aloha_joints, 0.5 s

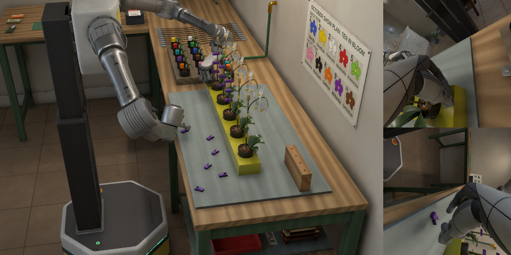R joints 18 74 -77 122 -45 7 17, 354 -175 48, 62 36 -70, -50 86 0, 13, tips 16 30 122, 18 72 124, 7 47 80, -11 44 71. L joints 51 48 -62 100 105 -78 -101, 527 148 64, 11 -17 -98, 87 50 1, 0, tips 19 -46 120, 20 -55 121, 7 -49 67, -11 -47 60. Torso joints 813. Base. Camera 134 -1901 1163, 12 83 -54, 99 -16 -2
[0.898, 0.833, -1.080, 1.738, 1.838, -1.363, -1.767, 0.00, 0.019, -0.046, 0.120, 0.020, -0.055, 0.121, 0.007, -0.049, 0.067, -0.011, -0.047, 0.060, 0.314, 1.298, -1.346, 2.128, -0.782, 0.129, 0.305, 0.12, 0.016, 0.030, 0.122, 0.018, 0.072, 0.124, 0.007, 0.047, 0.080, -0.011, 0.044, 0.071, 0.813, 0.000, 0.000, 0.000]

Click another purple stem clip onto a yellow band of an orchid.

[0.889, 0.824, -1.085, 1.721, 1.831, -1.357, -1.783, 0.00, 0.022, -0.073, 0.107, 0.025, -0.032, 0.106, 0.007, -0.048, 0.068, -0.011, -0.047, 0.060, 0.334, 1.292, -1.365, 2.115, -0.780, 0.138, 0.313, 0.12, 0.016, 0.030, 0.122, 0.018, 0.072, 0.124, 0.007, 0.047, 0.079, -0.011, 0.044, 0.070, 0.812, 0.000, 0.000, 0.000]
